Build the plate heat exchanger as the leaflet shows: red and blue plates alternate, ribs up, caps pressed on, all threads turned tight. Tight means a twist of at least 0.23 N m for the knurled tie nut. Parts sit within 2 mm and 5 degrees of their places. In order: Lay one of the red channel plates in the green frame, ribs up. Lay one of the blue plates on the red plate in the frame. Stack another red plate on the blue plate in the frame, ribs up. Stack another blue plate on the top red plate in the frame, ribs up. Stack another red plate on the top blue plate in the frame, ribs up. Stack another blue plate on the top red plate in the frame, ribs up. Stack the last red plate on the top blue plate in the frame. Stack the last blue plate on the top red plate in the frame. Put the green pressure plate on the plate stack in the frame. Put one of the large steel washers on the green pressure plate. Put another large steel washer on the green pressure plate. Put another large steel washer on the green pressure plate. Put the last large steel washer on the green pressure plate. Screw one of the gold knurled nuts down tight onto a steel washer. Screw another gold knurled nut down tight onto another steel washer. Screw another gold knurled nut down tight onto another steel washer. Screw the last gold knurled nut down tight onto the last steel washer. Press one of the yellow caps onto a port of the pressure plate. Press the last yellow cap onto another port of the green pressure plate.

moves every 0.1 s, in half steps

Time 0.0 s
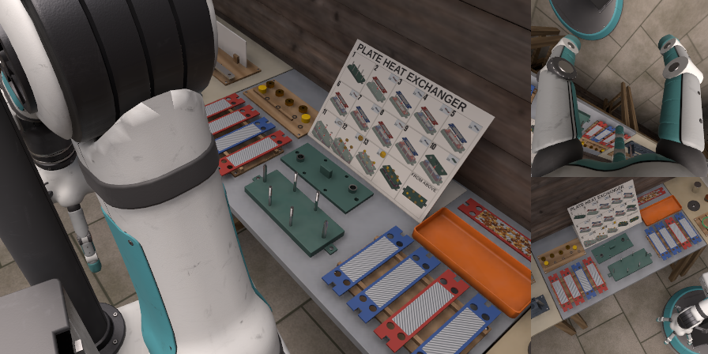C546 R429654368500600500456500590158t500410647i585472647m553573647r447573647l415472647e482533303

R502498498
Ri502499499l498499499
Ri510497495l490497495
Ri519494489l481494489
Ri518494489l482494489
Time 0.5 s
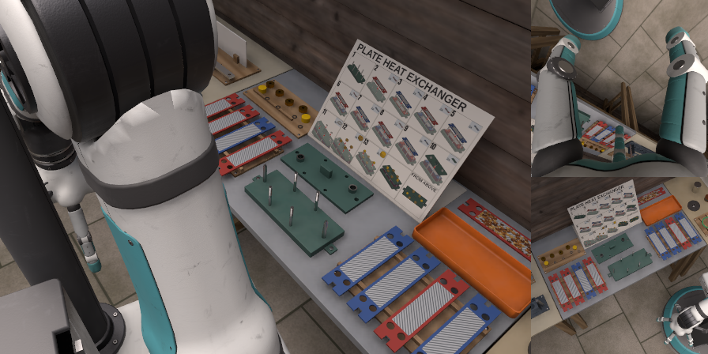C546 R429654368500600500456500590158t500410647i597468641m553573647r447573647l403468641e482533303

Ri516495489l484495489
Ri512496490l488496490
hold
Ri505499496l495499496
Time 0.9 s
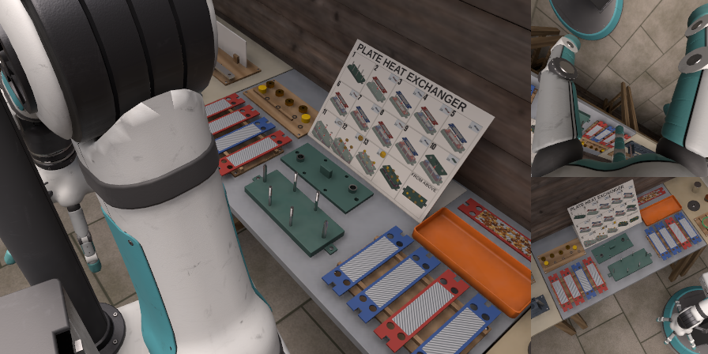C546 R429654368500600500456500590158t500410647i611464630m553573647r447573647l389464630e482533303

Ri502500499l498500499
Ri501500500l499500500 B500501500
B500505500
B499510500
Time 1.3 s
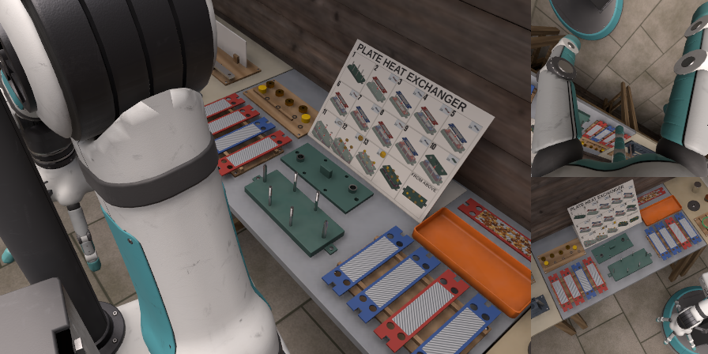C546 R429654369500600500456500590158t500410647i613464629m553573647r447573647l387464629e482533304

B499515500
B499519500
B499523500
B498528500
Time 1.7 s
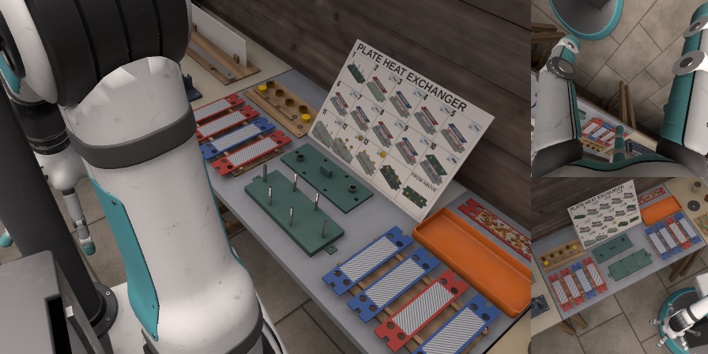C546 R424654377500600500456500590158t500410647i613464629m553573647r447573647l387464629e477533311

B498532500
B498536500
B497540500
B497543500
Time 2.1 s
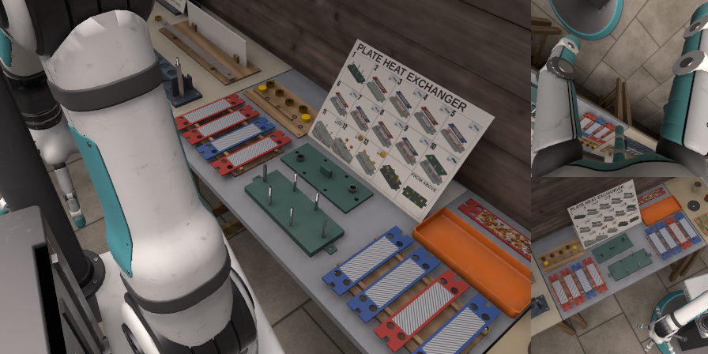C546 R416654392500600500456500590158t500410647i613464629m553573647r447573647l387464629e470533325

B497545500
B497548500
B497550499
B497552499
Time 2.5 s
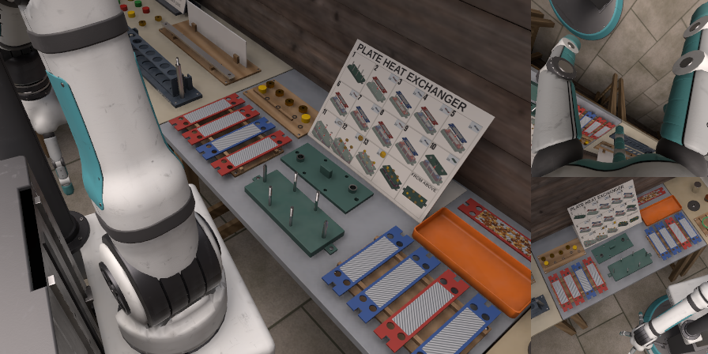C546 R406654410500600500456500590158t500410647i613464629m553573647r447573647l387464629e459533343

B497553500
B497555500
B497555500
B497555500
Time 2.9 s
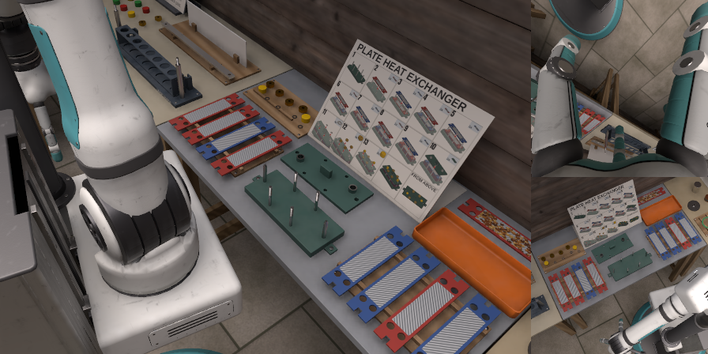C546 R394654432500600500456500590158t500410647i613464629m553573647r447573647l387464629e448533364

B496555500
B496554500
B497552500
B497551500
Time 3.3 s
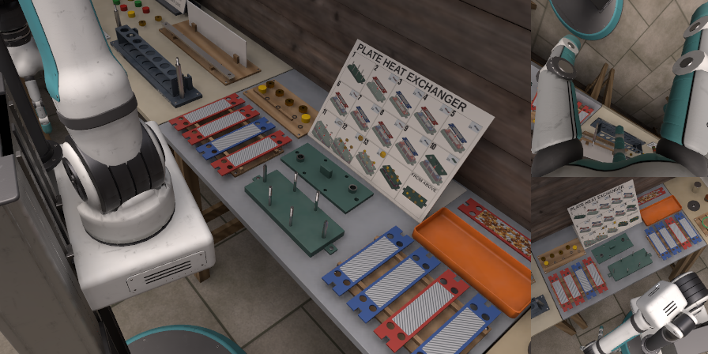C546 R382654452500600500456500590158t500410647i613464629m553573647r447573647l387464629e436533385

B497549500
B497547500
B497544500
B498541499
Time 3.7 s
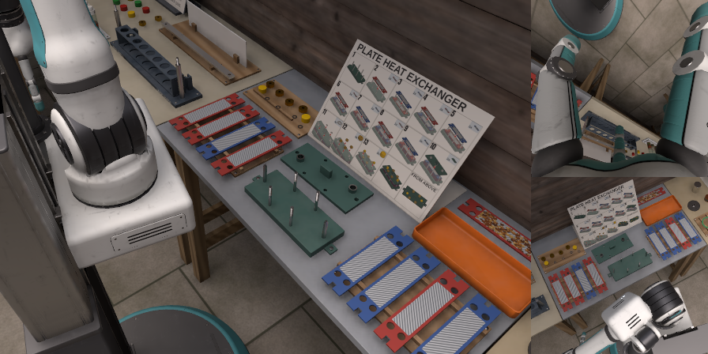C546 R372654470500600500457500590158t500410647i613464629m553573647r447573647l387464629e426533403

B498537499
B498534500
B498530500
B498526500
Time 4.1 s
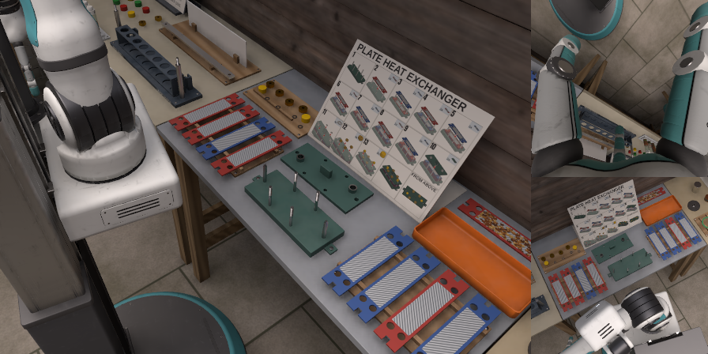C546 R365654483500600500457500590158t500410647i613464629m553573647r447573647l387464629e419533416

B499521500
B499517500
B499512500
B500507500
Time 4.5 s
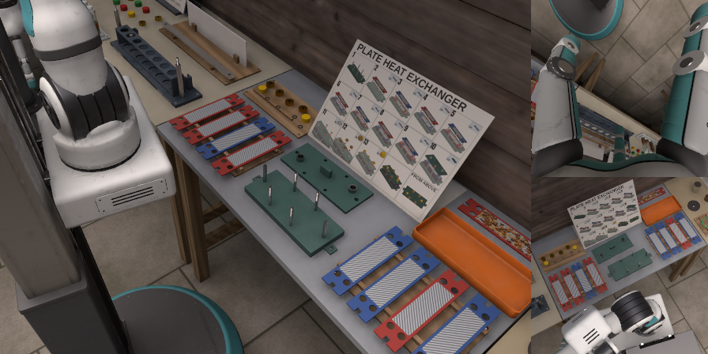C546 R362654489500600500457500590158t500410647i613464629m553573647r447573647l387464629e415533423

hold
hold
hold
hold
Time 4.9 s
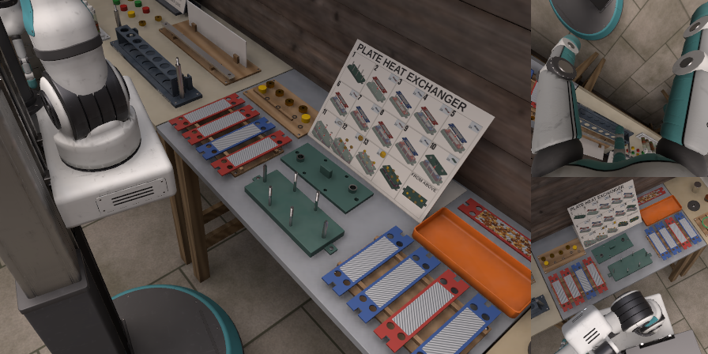C546 R362654489500600500457500590158t500410647i613464629m553573647r447573647l387464629e415533424

hold
R502504498
R502516498e500518502
R502530498e500536500
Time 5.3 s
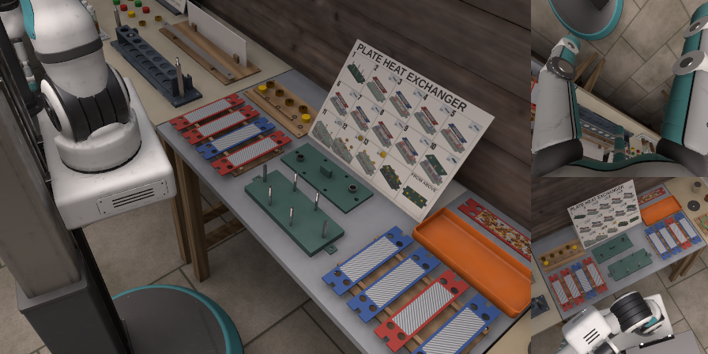C546 R362657489500600500457500590158t500410647i613464629m553573647r447573647l387464629e414534424

R502542498e498544502
R502550498e495544507
R502546498e495542505
R502540498e497540504
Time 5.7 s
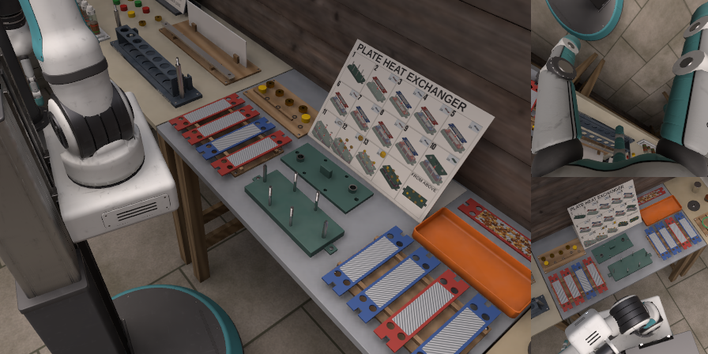C546 R362668489500600500457500590158t500410647i613464629m553573647r447573647l387464629e414544425

R502536498e498540502
R502536498e500540502
R502534498e500540500
R502526498e503538496
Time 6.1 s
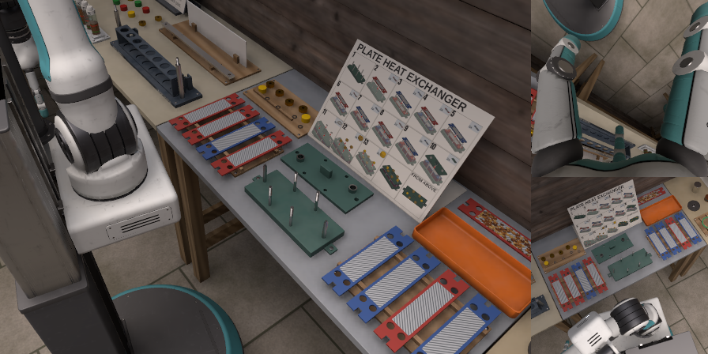C546 R362676489500600500457500590158t500410647i613464629m553573647r447573647l387464629e414552424

R502512498e503524496
hold
hold
hold
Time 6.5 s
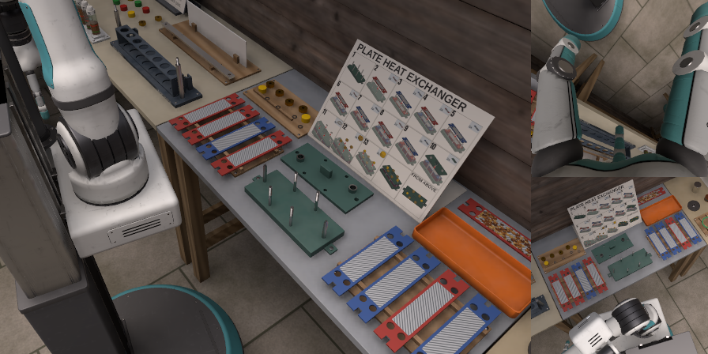C546 R362677489500600500457500590158t500410647i613464629m553573647r447573647l387464629e415555424

hold
R514488498t500502500m499499500r501499500
R531478499500498500500t500505500m497496500r503496500
R559480498t500508500m495494500r505494500
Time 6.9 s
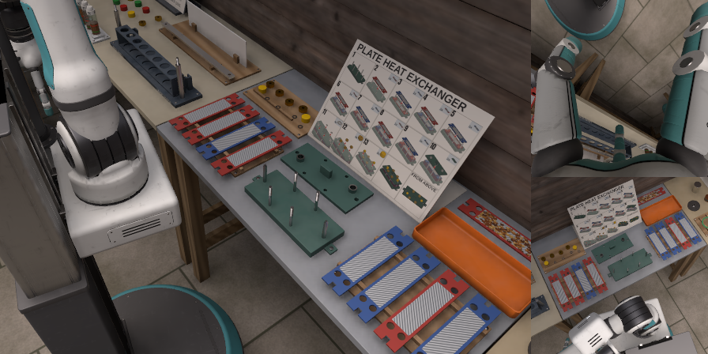C546 R367674489500600500456500590157t500414647i613464629m551570647r449570647l387464629e417554422

R586490496500496500500t500510500m494492500r506492500
R602496497500496500500t500510500m494492500r506492500
R608500496500496500500t500508500m494491500r506491500
R610500496500494498500t500506500m494491500r506491500
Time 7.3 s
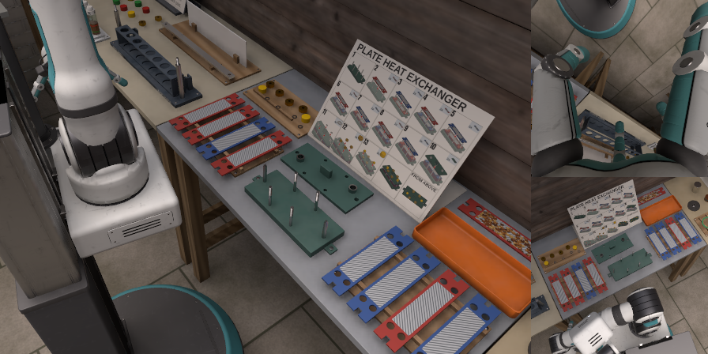C546 R386673488499600500453500589135t500424647i613464629m544561647r456561647l387464629e425553414

R608498498500494498500t500505500m494491500r506491500
R608498498500496498500t500506500m494491500r506491500
R608500496500496498500t500506500m494491500r506491500
R586500496500496498500t500507500m493491500r507491500
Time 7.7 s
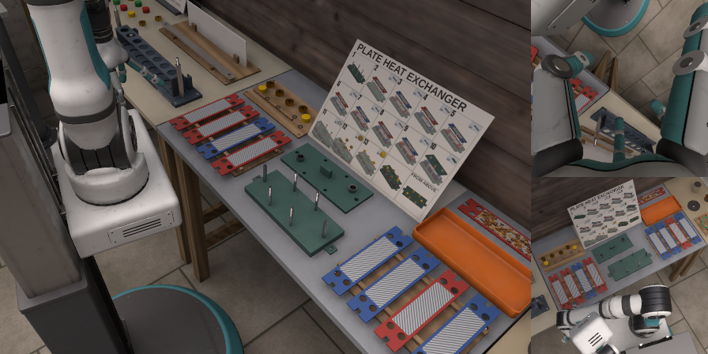C546 R412673487499600500450499586111t500432647i613464629m536549647r464549647l387464629e429552406

R543500499t500508500m493491500r507491500
R512500500t500508500m493491500r507491500
Rt500509500m493491500r507491500
Rt500508500m493491500r507491500
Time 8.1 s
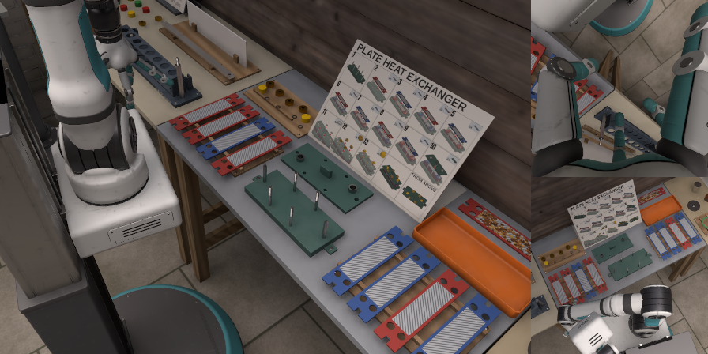C546 R415673488500600500449500586087t500442647i613464629m528539647r472539647l387464629e429552405

Rt500509500m497495500r503495500
Rt500509500m497496500r503496500
Rt500510500
R501498496t500502499m498497499r502497499
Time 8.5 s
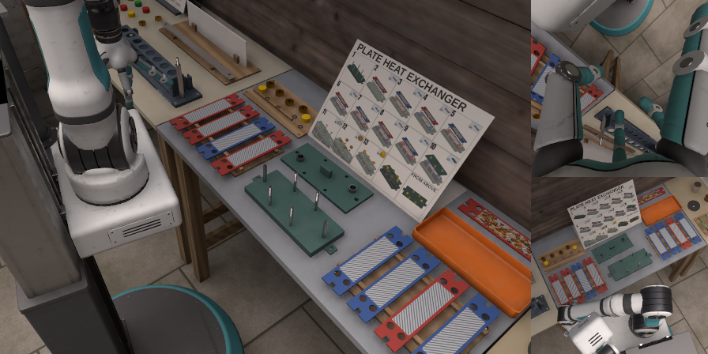C546 R415673488500600500449500586072t500453647i613464629m525534647r475534647l387464629e429552405

Rt500503499i498500502m497496499r503496499l502500502
Rt500503500i500499500m500500499r500500499l500499500
Rt500502500m500499500r500499500
Rt500504500i498501501m499499500r501499500l502501501
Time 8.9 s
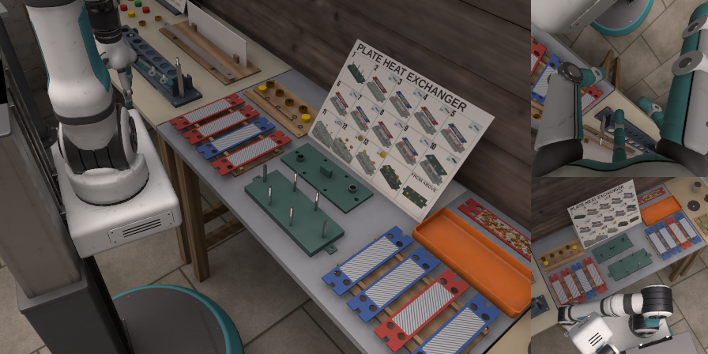C546 R415673487500600500449500586068t500456647i612463630m524533646r476533646l388463630e429552405

Rt500502500i501500499m501501500r499501500l499500499
R510500502
R525504506
R546508514500498500500
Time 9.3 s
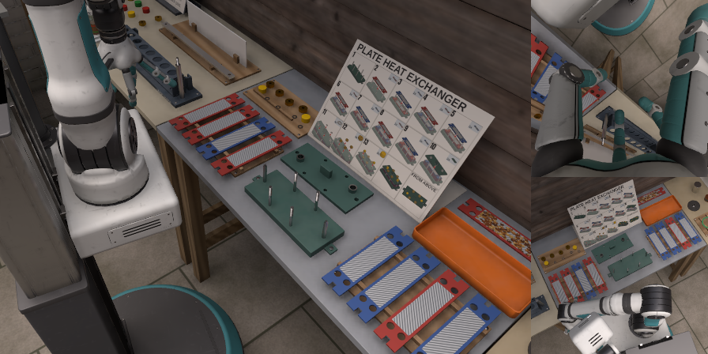C546 R419674489500600500449500586068t500458646i611464631m524534646r476534646l389464631e429552406

R569514524
R586518531500496500500
R594518532
R599518529500496498500
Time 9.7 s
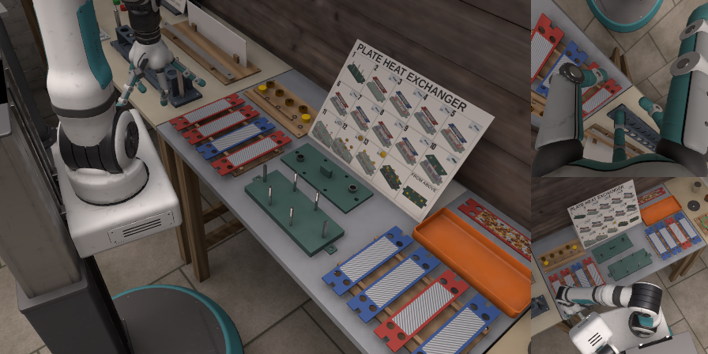C546 R437678495499600499447500585068t500458647i611464631m525534646r475534646l389464631e430553414

R599520527
R600522521502496498500
R601524515502496498500
R600524507500496498500
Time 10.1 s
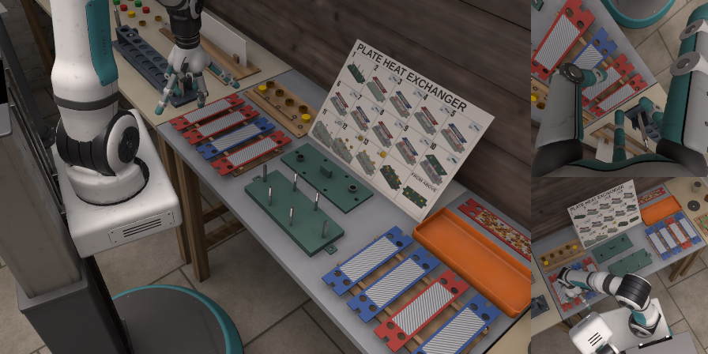C546 R459683500499600500445499583068t500458647i611464631m525534646r475534646l389464631e435554425

R600526497500494498500
R598530484
R592532469501496496500
R586534458500494498500
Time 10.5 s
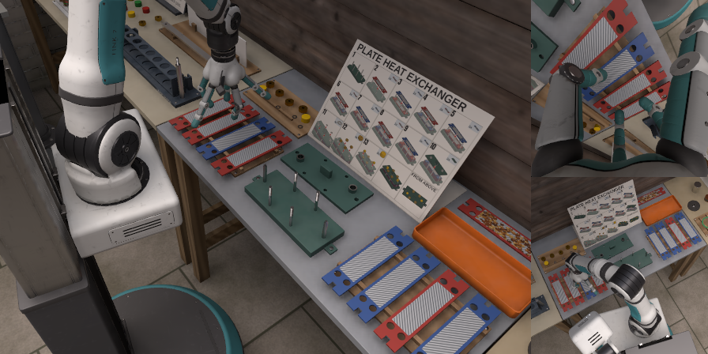C546 R480690495499600500441500581068t500458647i611464631m525534646r475534646l389464631e443557431

R581540451500494498500
R573550453
R560560459500498498500
R539560472500498498500
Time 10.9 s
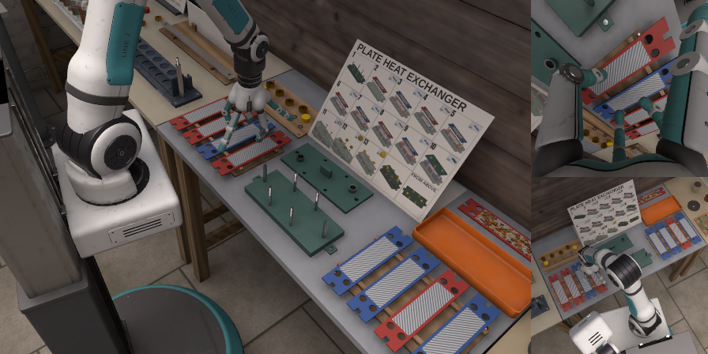C546 R495702486499600500439499580068t500458647i611464631m525534646r475534646l389464631e453561435

R519548485
R505530493
hold
R498500498
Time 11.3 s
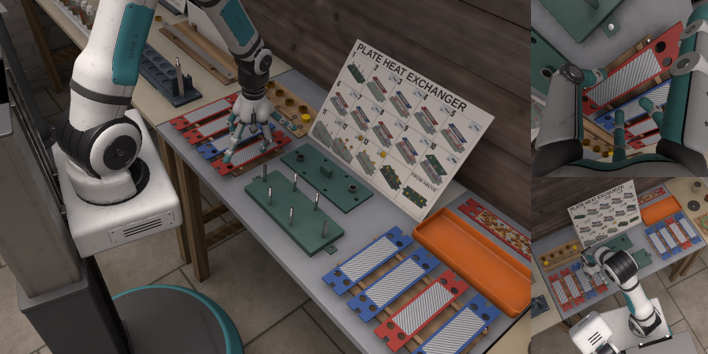C546 R497708485500600500439500579068t500458647i611464631m525534646r475534646l389464631e457564439

hold
hold
hold
hold
R498498498
hold
hold
R498498498
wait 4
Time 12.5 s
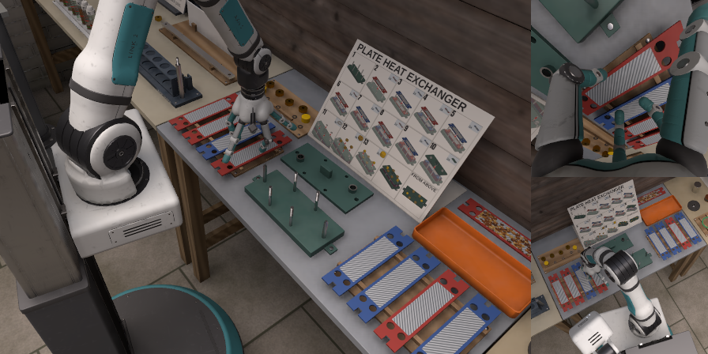C546 R496708486500600500439500579068t500458647i611464631m525534646r475534646l389464631e457563439

R496510497500498500500
R494522499
R494532499
R496536499
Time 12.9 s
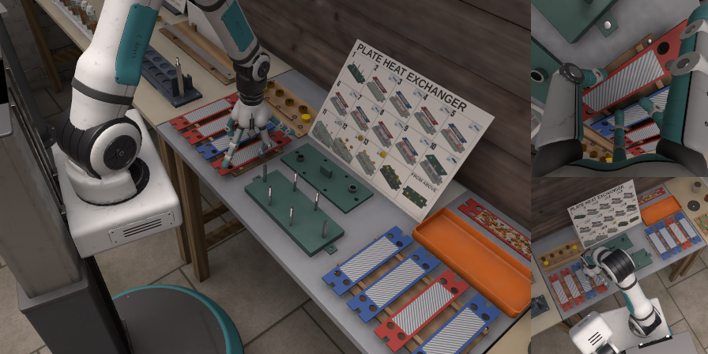C546 R495714486500600500438500579068t500458647i611464631m525534646r475534646l389464631e459565442

R498530498
R498522498
R498510498
Rm500501501r500501501
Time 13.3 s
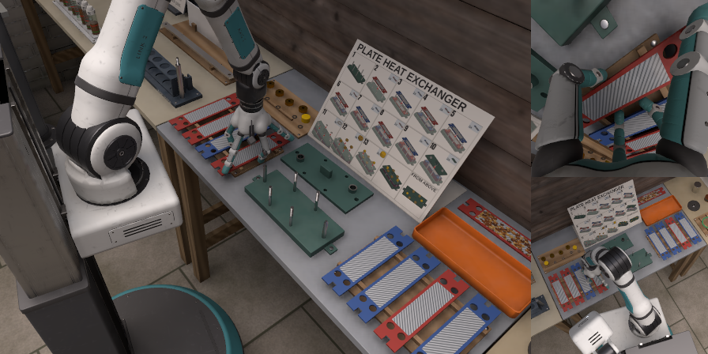C546 R495718486500600500438500579068t500458647i611464631m525533646r475533646l389464631e462568445

hold
Rt500503500m498498500r502498500
Rt500505500m497496500r503496500
Rm497496500r503496500
Rt500499500m497496500r503496500
